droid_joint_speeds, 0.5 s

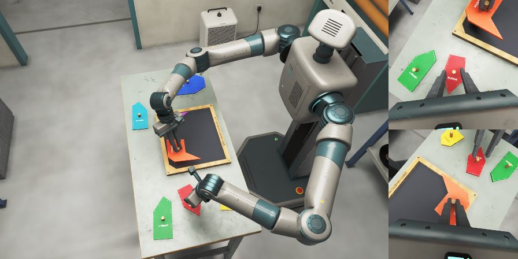R joints 81 6 -72 65 -87 90 -58, 672 90 84, -16 34 -93, 90 43 0, 13. L joints 81 58 -81 100 -90 71 -13, 660 312 55, 22 -29 -93, -80 -60 0, 44. Torso joints 630. Base. Camera 758 757 1231, -13 -54 -83, -97 22 1

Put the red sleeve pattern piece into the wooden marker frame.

[-0.06, -0.03, -0.03, -0.06, -0.03, -0.05, -0.11, 1.00, 0.00, 0.00, 0.00, 0.00, 0.00, 0.00, 0.00, 0.66, 0.000, 0.000, 0.000, 0.000]
